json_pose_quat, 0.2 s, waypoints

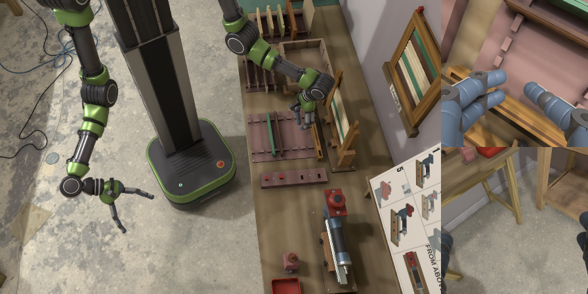R 516 -347 186, 74 37 -56, 41 -91 -6, 126, tips 0 -75 146, 12 74 147, -12 74 147. L 470 398 106, 25 -21 -94, -96 2 -26, 18, tips 0 18 146, 12 -17 147, -12 -17 147. Base. Camera 1074 -216 1395, -46 18 -87, 48 88 -7
{"right": {"position": [0.516, -0.347, 0.186], "rotation": [0.122, -0.867, -0.171, -0.451], "gripper": 0.126, "thumb": [0.000, -0.075, 0.146], "index": [0.012, 0.074, 0.147], "middle": [-0.012, 0.074, 0.147]}, "left": {"position": [0.470, 0.398, 0.106], "rotation": [0.020, -0.679, 0.714, -0.166], "gripper": 0.018, "thumb": [0.000, 0.018, 0.146], "index": [0.012, -0.017, 0.147], "middle": [-0.012, -0.017, 0.147]}, "base": [0.000, 0.000, 0.000]}

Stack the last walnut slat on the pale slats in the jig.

{"right": {"rotation": [0.121, -0.867, -0.171, -0.452]}, "left": {"position": [0.456, 0.380, 0.089], "rotation": [-0.004, -0.783, 0.593, -0.186], "gripper": 0.017, "index": [0.012, -0.016, 0.147], "middle": [-0.012, -0.016, 0.146]}}
